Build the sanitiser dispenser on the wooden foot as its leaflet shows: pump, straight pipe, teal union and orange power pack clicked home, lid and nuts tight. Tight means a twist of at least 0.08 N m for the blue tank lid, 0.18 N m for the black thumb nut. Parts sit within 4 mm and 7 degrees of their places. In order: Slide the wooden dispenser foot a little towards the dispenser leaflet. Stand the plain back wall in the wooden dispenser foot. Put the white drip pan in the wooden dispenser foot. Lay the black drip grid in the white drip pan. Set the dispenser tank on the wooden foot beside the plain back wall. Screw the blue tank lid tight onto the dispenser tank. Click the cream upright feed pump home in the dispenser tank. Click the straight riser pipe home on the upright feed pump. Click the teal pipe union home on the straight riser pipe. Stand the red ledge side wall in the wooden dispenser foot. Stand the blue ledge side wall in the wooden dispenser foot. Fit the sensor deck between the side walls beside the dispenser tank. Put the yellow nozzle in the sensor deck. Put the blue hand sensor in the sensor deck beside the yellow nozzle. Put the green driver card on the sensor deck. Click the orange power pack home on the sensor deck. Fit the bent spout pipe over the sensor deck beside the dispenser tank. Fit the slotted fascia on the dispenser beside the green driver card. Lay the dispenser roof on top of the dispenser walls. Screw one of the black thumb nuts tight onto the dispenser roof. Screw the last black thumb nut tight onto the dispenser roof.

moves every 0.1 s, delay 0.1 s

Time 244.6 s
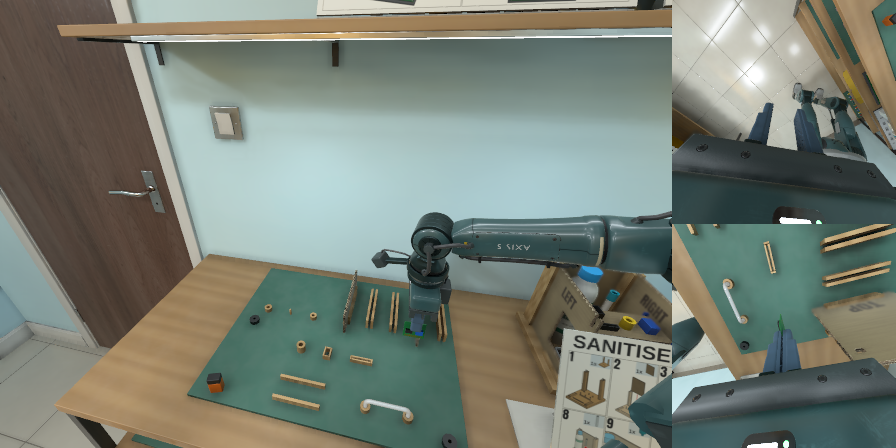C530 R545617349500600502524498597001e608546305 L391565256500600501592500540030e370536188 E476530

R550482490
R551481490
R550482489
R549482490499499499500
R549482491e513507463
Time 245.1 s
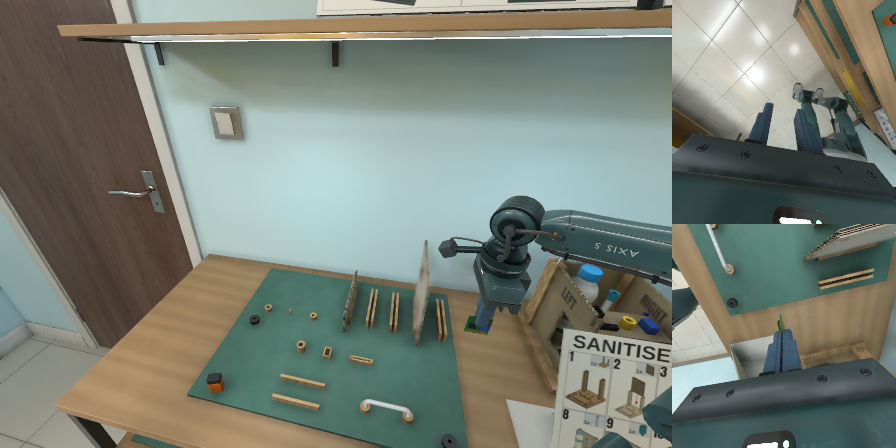C530 R572607343500600502523498597001e622547283 L391565256500600501592500540030e370536188 E476530

R549482491e511509466
R550482491e509509467
R549481492500499500500
R549480495
R550479497
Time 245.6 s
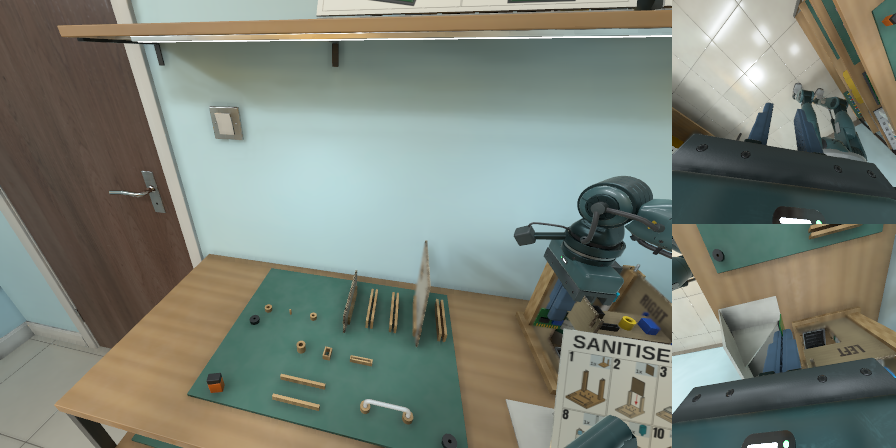C530 R602595337500600502521498598001e626551266 L391565256500600501592500540030e370536188 E476530

R549479500
R547477507e499501506
R544478515499499499500
R535495521
R527516523
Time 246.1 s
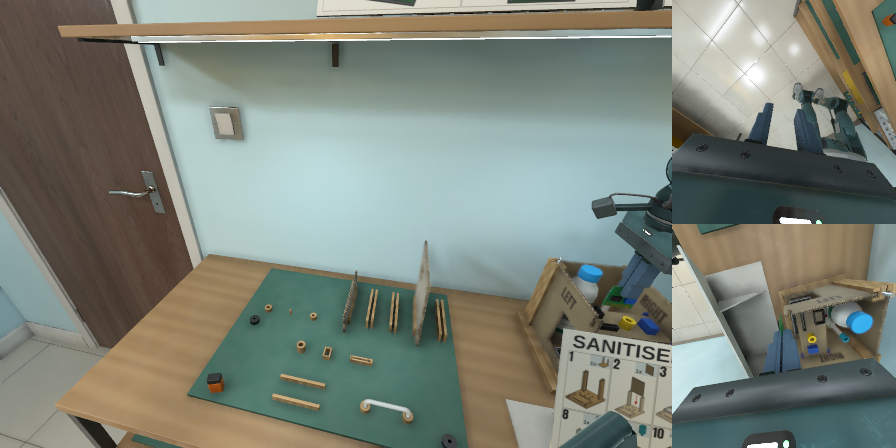C530 R625585341500600501521499598001e625550269 L391565256500600501592500540030e370536188 E476530

R516536516
R507545509
R501537503
R499523501
R499512500
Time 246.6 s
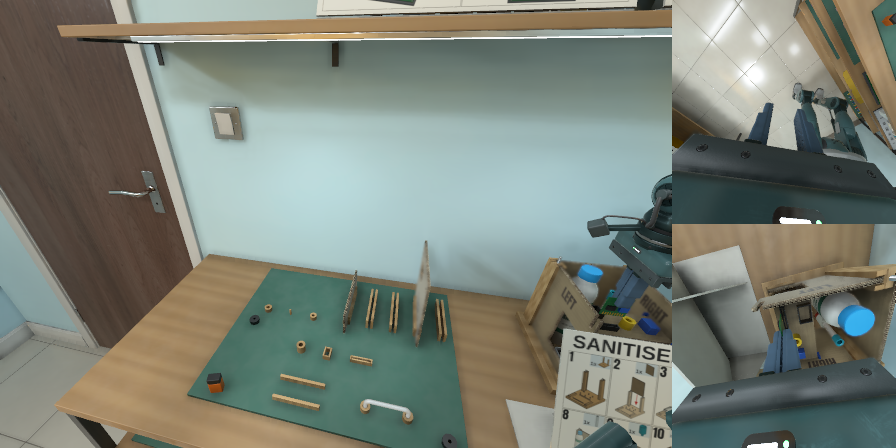C530 R631603346501600500520500598001e625549271 L391565256500600501592500540030e370536188 E476530

R500506500
R500503500
hold
hold
hold
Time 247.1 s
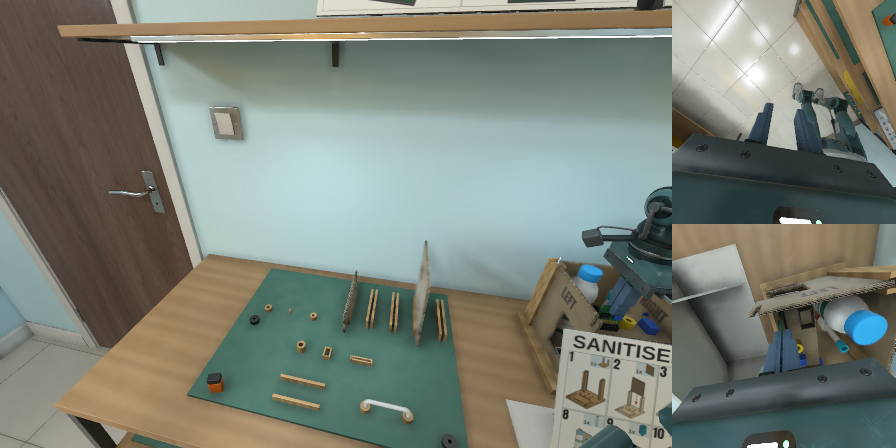C530 R631605346501600501520499598001e625549271 L391565256500600501592500540030e370536188 E476530

R500501500
hold
R500500500
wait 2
R500502501
R500504501e499505500
R500505500e500504500
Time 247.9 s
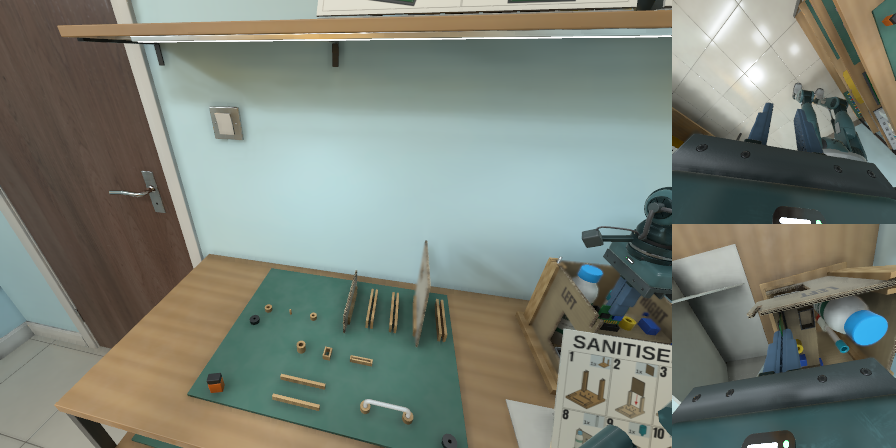C530 R631606347501600501520499598001e625550272 L391566256500600501592500540030e370536188 E476530

R501505500
R500505500500501500500
R500505500
R500505500
R500505500
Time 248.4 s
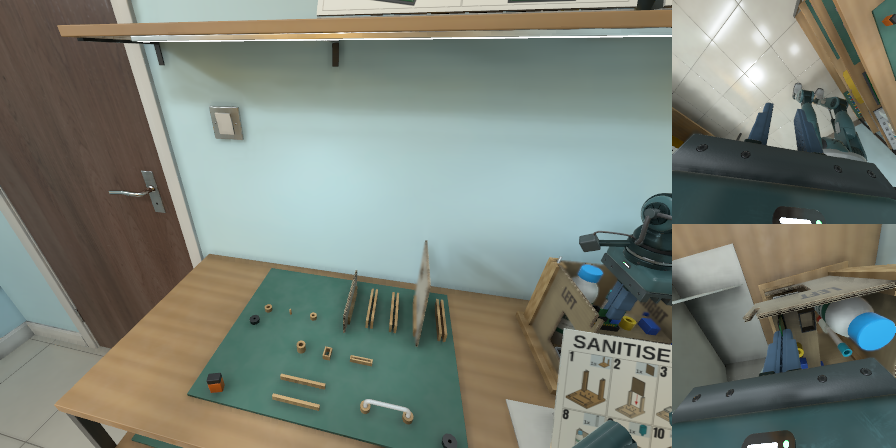C530 R631609347501600501521499598001e625550272 L391565256500600501592500540030e370536188 E476530

R500505500
R500505500
R500500500
hold
hold
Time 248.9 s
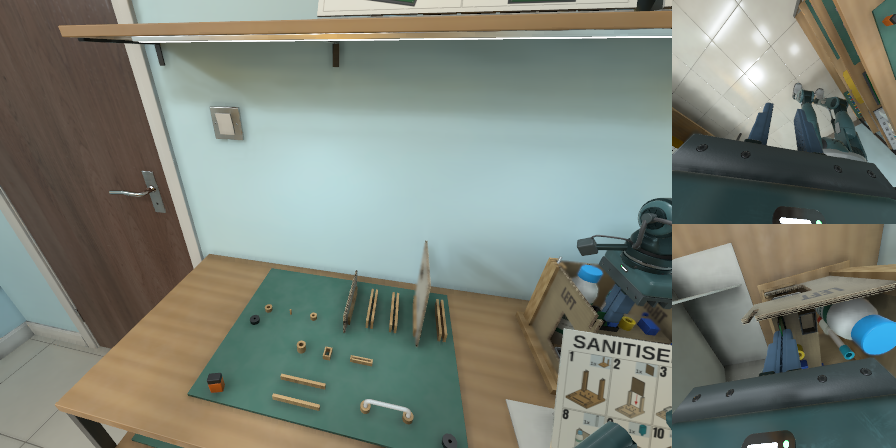C530 R631610347501600501521499598001e625550272 L391565256500600501592500540030e370536188 E476530

hold
hold
hold
R500500500500500500512
hold
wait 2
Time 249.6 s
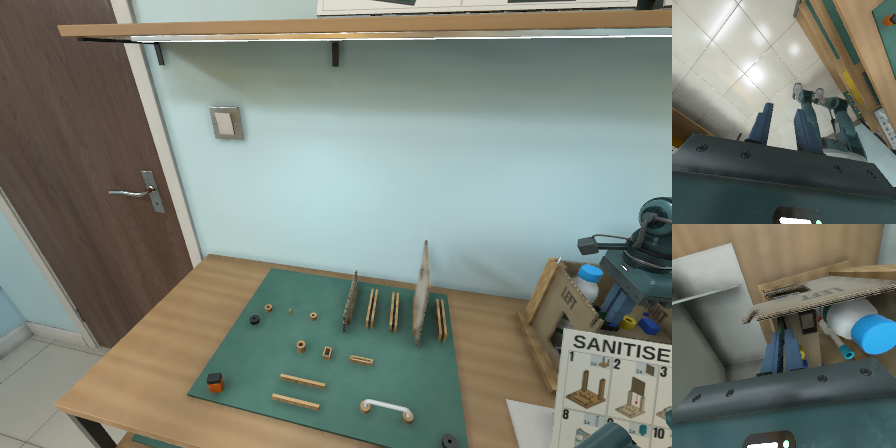C530 R631610347501600501521499598013e625550272 L391565256500600501592500540030e370536188 E476530

R500498500
R500488500
R497476500
R483472499500499500500
R467476499500498501518
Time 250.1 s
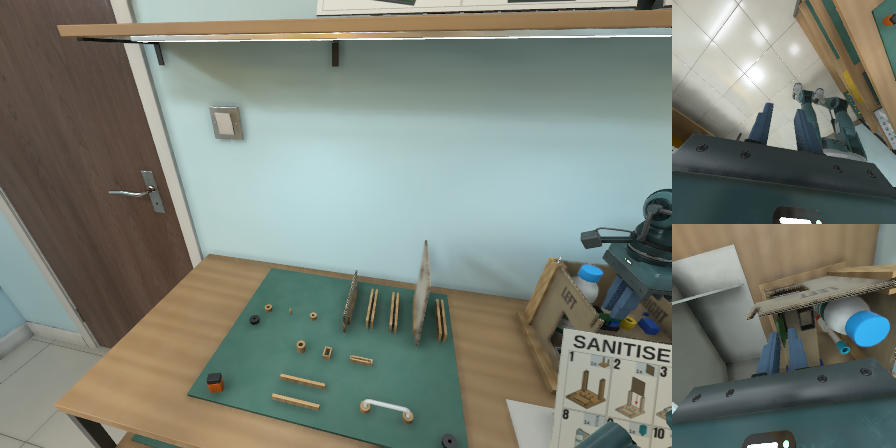C530 R629603347501600501521499598013e625549271 L391565256499600501592500540030e370536188 E476530

R456490498500498502500
R449504498500498502500
R447511498500498502500e498502506
R446511498500497502500
R446510498500497502500
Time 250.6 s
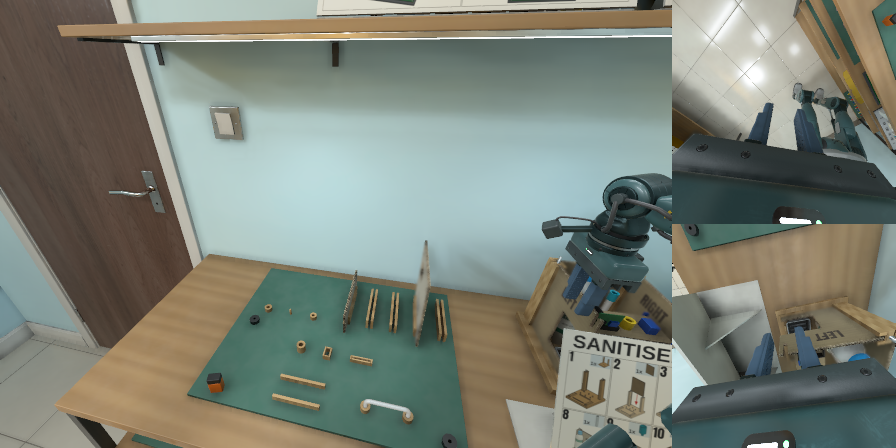C530 R604601346498600501517499598031e624549274 L391565256500600501592500540030e370536188 E476530

R447511497499498502500
R447511498499498502500
R447511498500497502500
R447511498500497502500
R447511498500498503500
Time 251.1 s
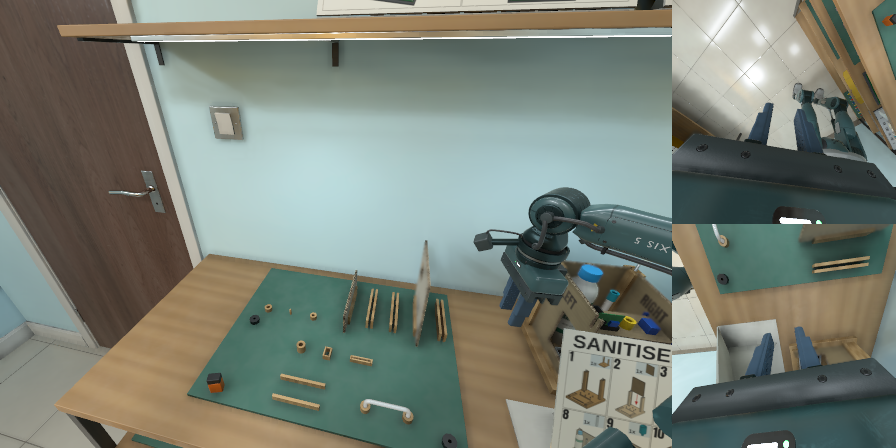C530 R572608345495600501512500599031e620547285 L391565256499600501592500540030e370536188 E476530

R447511498500498503500
R447510498500498502500
R447510497500497502500e478496534 Le500501500
R447510498501497502500
R448510499501498502500
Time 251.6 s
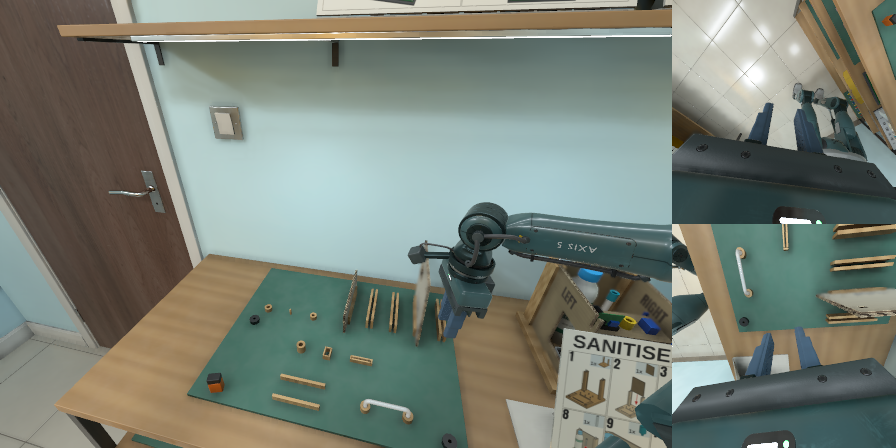C530 R543613344491600501507500600031e610545303 L391565256499600501592500540030e370536188 E476530

R448511498500498502500
R447511498500498502500
R446511498500497502500
R447510498500497502500e460501528
R448510498501498502500e457501525
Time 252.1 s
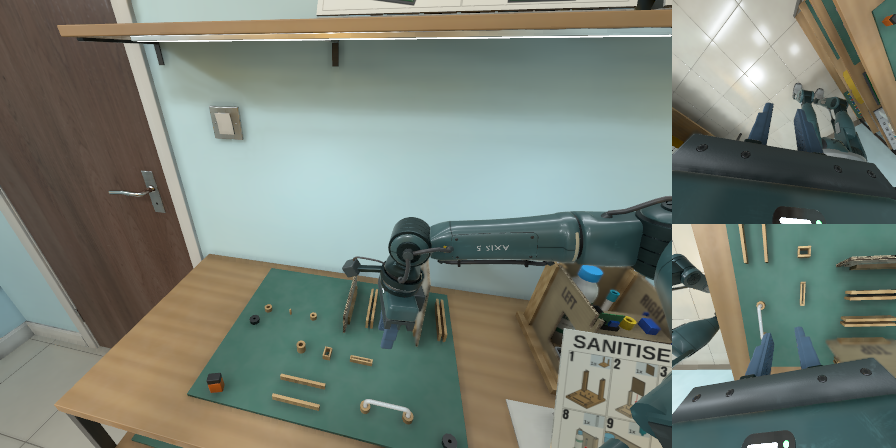C530 R517619343489599500503501600031e590547321 L391565256499600501592500540030e370536188 E476530

R447510498501498502500
R447511498500497502500
R448510498500497503500
R447510498
R447511498500498502500
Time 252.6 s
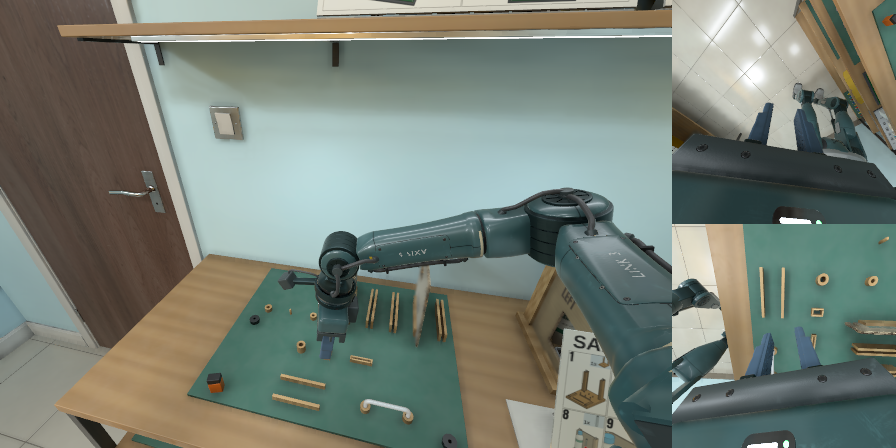C530 R488624342485599499499501600031e565551330 L391565256499600501592500540030e370536188 E476530

R447511498500497502500
R448510498501497502500e453508501
R447510498501498502500e450508498
R447510498501498502500e451511494
R448511498500498502500e451512490
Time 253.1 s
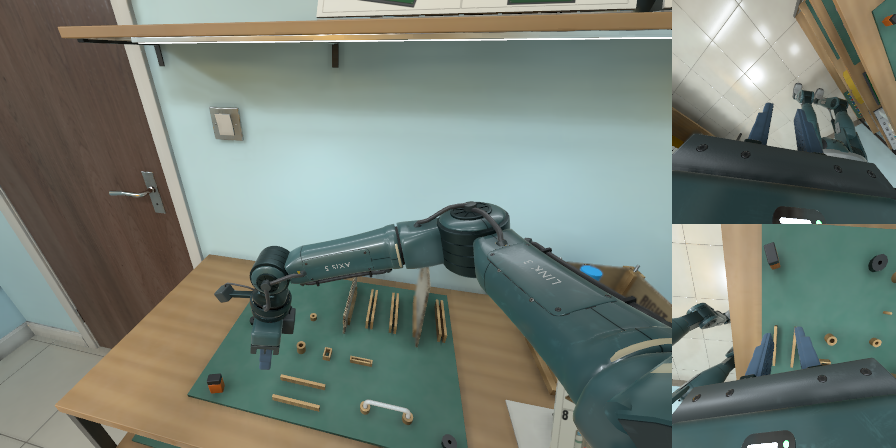C530 R457631341482598499494500600031e538557331 L391566256500600501592500540030e370536188 E476530

R448512498500497502500
R453514499501497502500
R469515499501499502500
R487513501
R498510502
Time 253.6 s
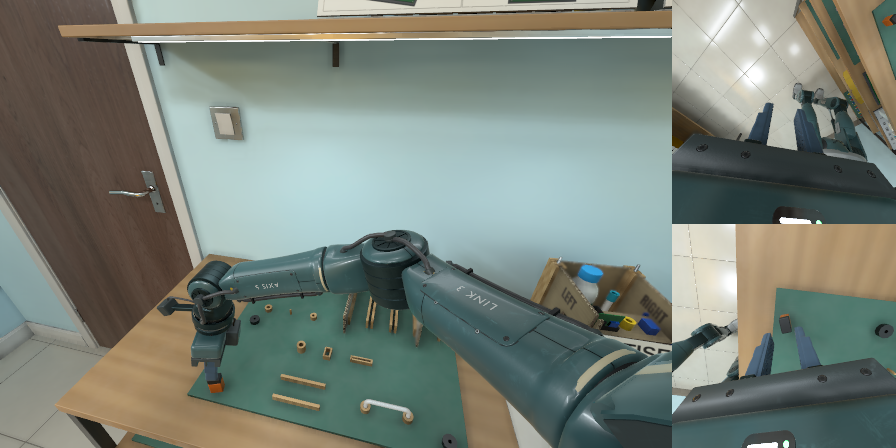C530 R438638340480598498491500600031e518563324 L391566256500600501592500540030e370536188 E476530

R500507501
hold
R500501500
hold
hold
hold
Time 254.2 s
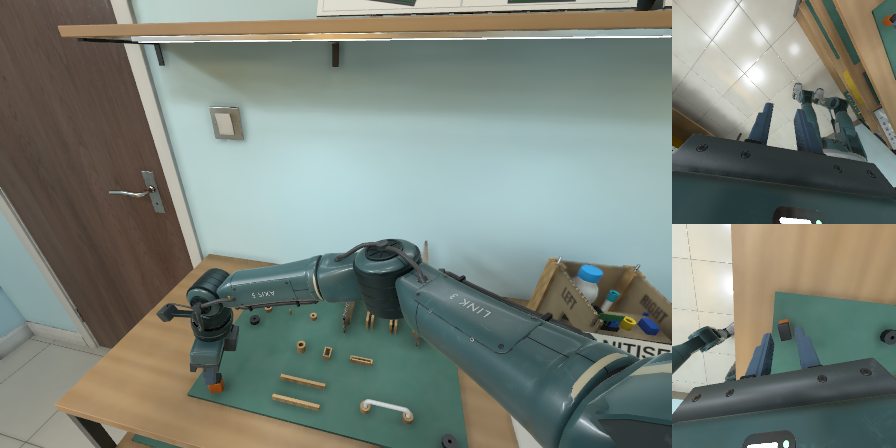C530 R437640341479598498491500600031e518564323 L391565256500600501592500540030e370536188 E476530

R500509501500500500496
R500518501500501500500
R500522500
R500518500
R500511500
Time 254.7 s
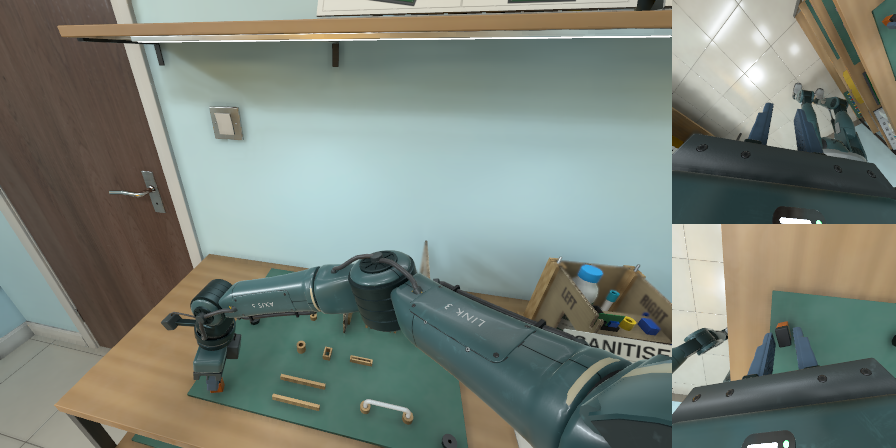C530 R437649341480598499492500600027e516569321 L391565256500600501592500540030e370536188 E476530

R500504500
hold
R500500500500500500473
hold
hold
hold
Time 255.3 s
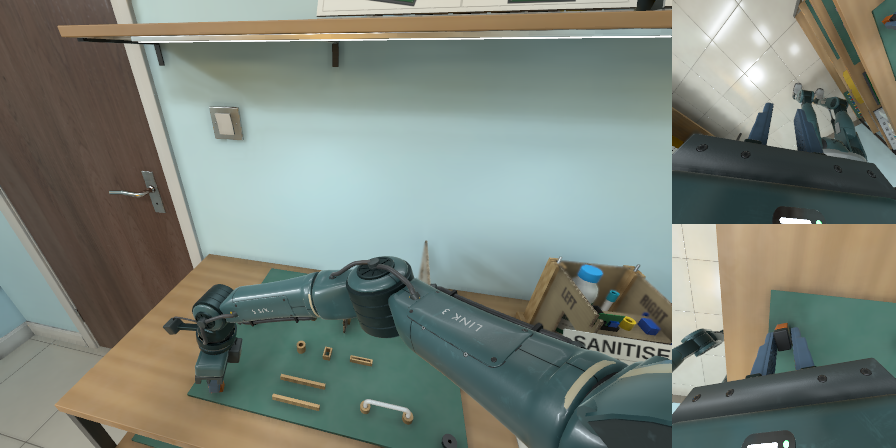C530 R437649341479598499492500600017e515569320 L391565256500600501592500540030e370536188 E476530

hold
hold
R506491500
R514482501500501500500
R530480503
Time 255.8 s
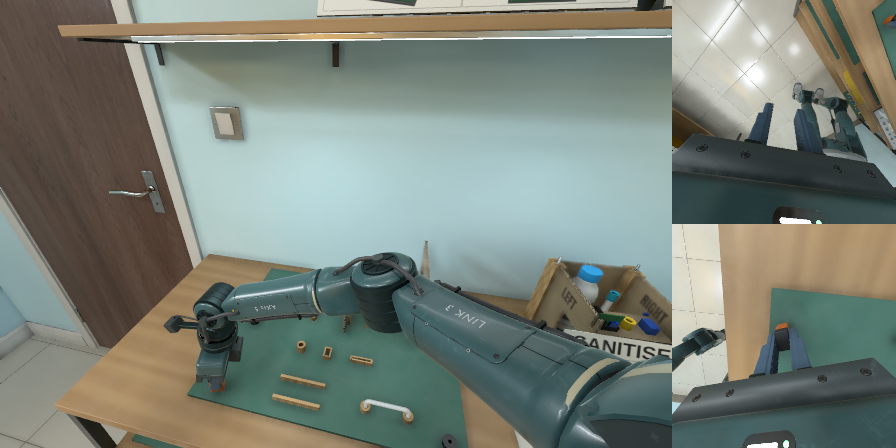C530 R441644341479598499493499600016e519567323 L391566256500600501592500540030e370536188 E476530

R545482504499502500500
R552483505499502500500
R553483505499502500500
R552483504500502500500
R552484504500502500500
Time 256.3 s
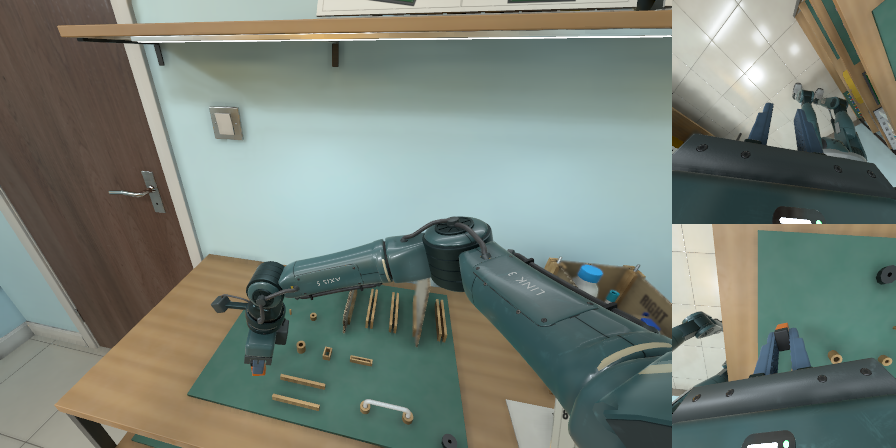C530 R466636343479598500496499600016e547558331 L391565256500600501592500540030e370536188 E476530

R552483504499502499500
R552484504499502499500
R552483505500502500500e549484492
R552484505500502500500
R552483504499503499500
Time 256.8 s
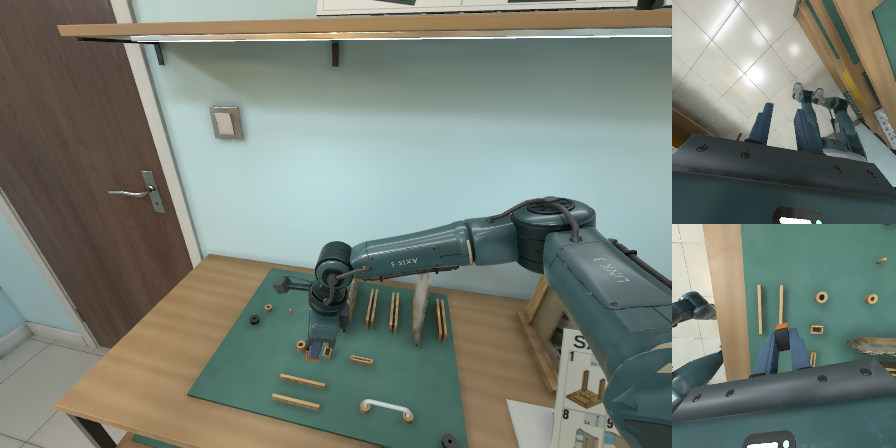C530 R494626345479598501500499600016e575550328 L391565256500600501592500540030e370536188 E476530

R551483504
R551483505500502500500
R551484505500502500500
R551484504500502500500
R550484504500502500500
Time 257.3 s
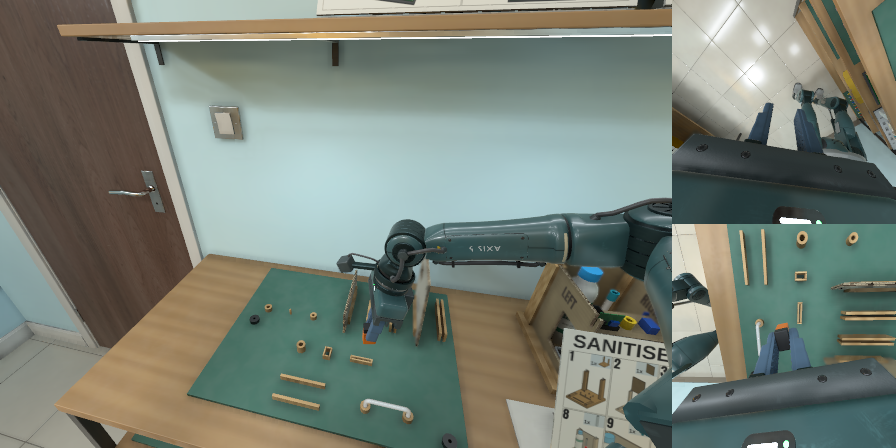C530 R525616347479598502505499600016e599547314 L391565256500600501592500540030e370536188 E476530

R551483505500502500500
R551483505499502499500
R552483504499502499500
R551484504500502500500
R551484504500502500500
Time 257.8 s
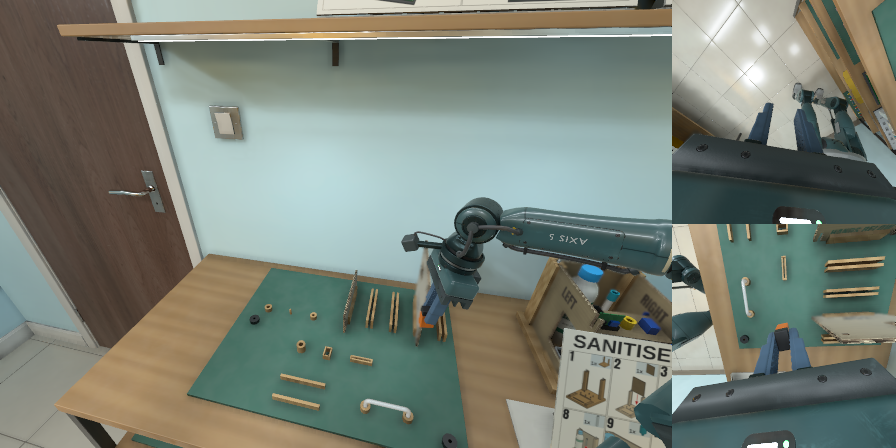C530 R550608349479598502508500600016e615546296 L391565256500600501592500540030e370536188 E476530

R550484505500503499500
R551483505
R551483505500502500500
R552483505500502500500
R552484505500502500500
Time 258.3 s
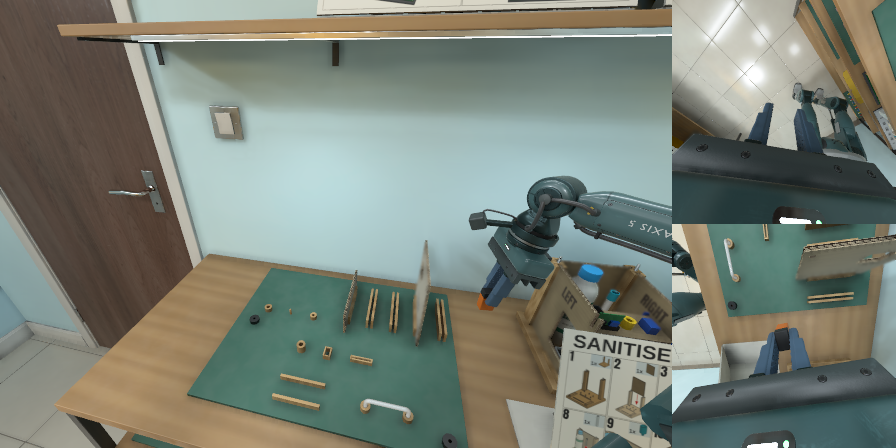C530 R581598352479598503512499599016e622547282 L391565256500600501592500540030e370536188 E476530

R550484505500502499500e505505487 Le500499500
R551483505500502499500
R551483505500502500500
R551484504500503500500
R552485504500503499500
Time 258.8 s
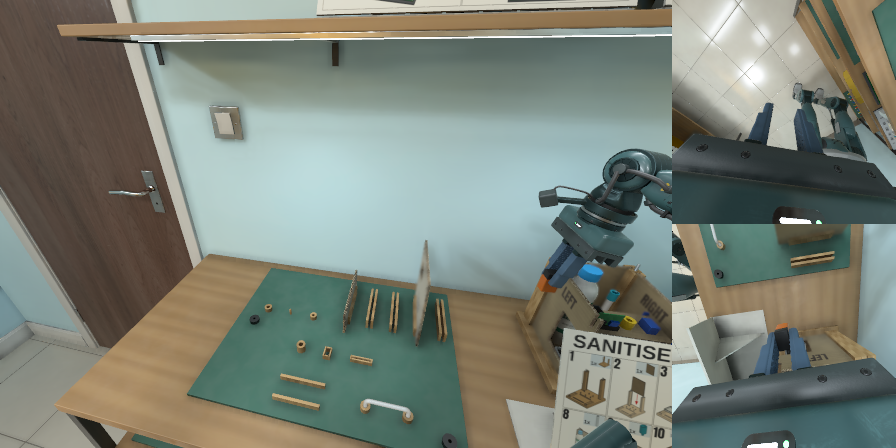C530 R606590353479598504516499599016e623548277 L391565256500600501592500540030e370536188 E476530

R551487505500502499500
R550498505500502499500
R546513505500502499500
R532531504
R517542502
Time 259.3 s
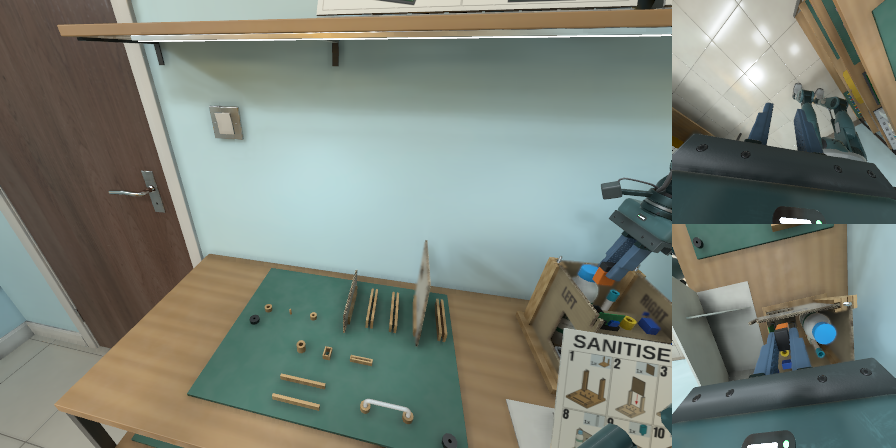C530 R630593355479598504520500598016e622547281 L391565256500600501592500540030e370536188 E476530

R507536501
R502522501
R500511501
R499506500
R499503500
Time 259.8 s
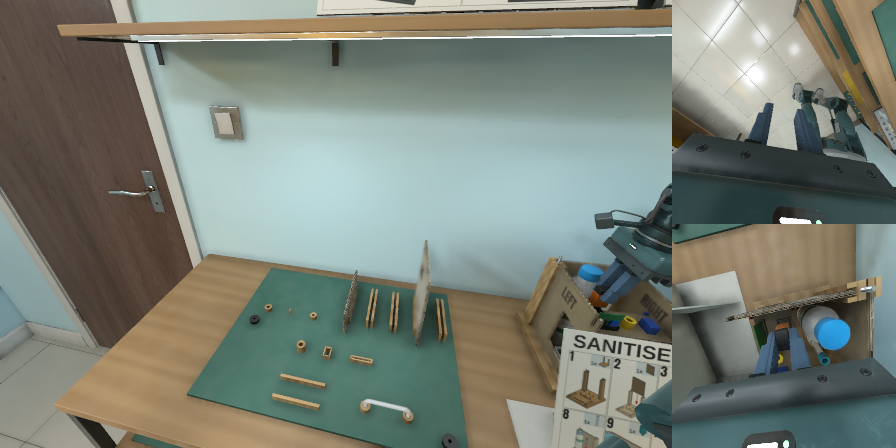C530 R632605356480598505519499598016e622547281 L391565256500600501592500540030e370536188 E476530

R500502500
hold
hold
hold
R500501500500501500500
R500503500
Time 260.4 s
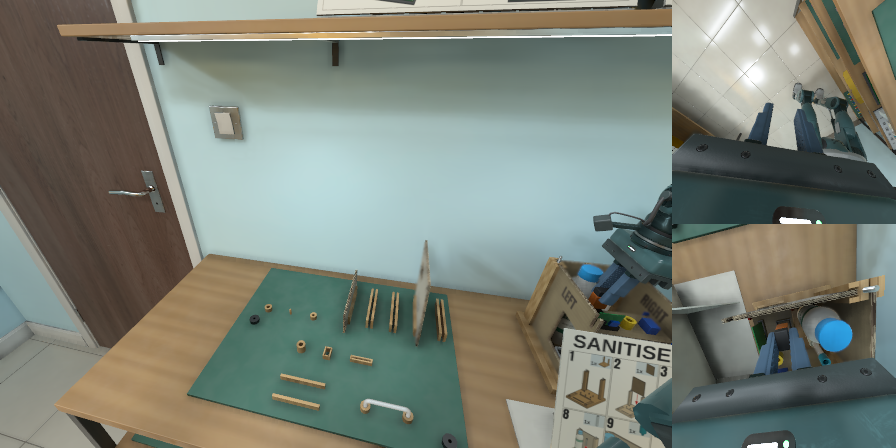C530 R632606356480598505520499598016e622547281 L391565256500600501592500540030e370536188 E476530

R500505500500501500500
R500505500
R500505500
R500505500
R500505500
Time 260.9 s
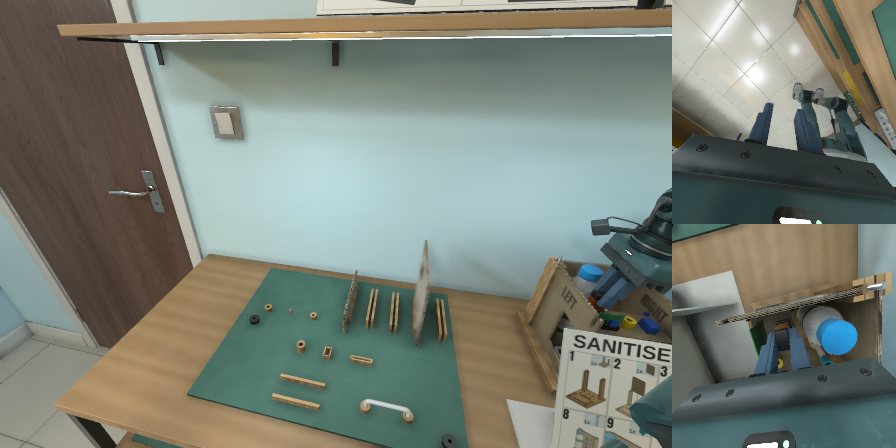C530 R632608356480598505521499598016e622547281 L391565256500600501592500540030e370536188 E476530

R500505500
R500500500
hold
hold
hold
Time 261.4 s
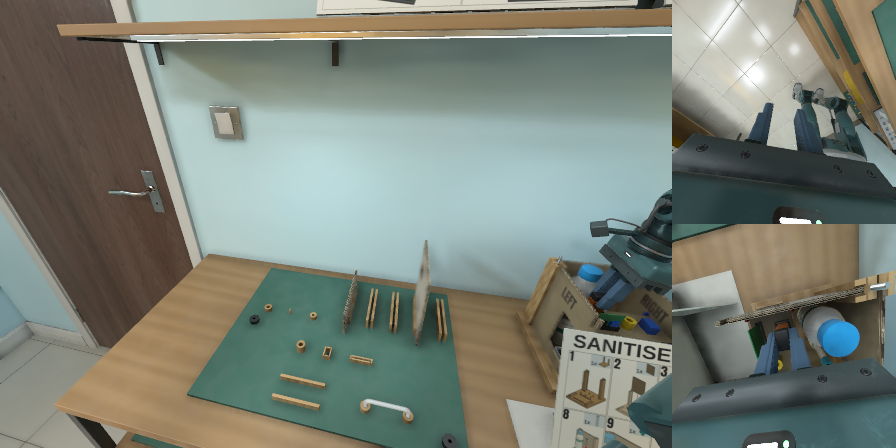C530 R632609356480598505521499598016e622547281 L391565256500600501592500540030e370536188 E476530

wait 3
R500502500
R500505500
R500508500
R500510500500500500500
R500511500
R500512500
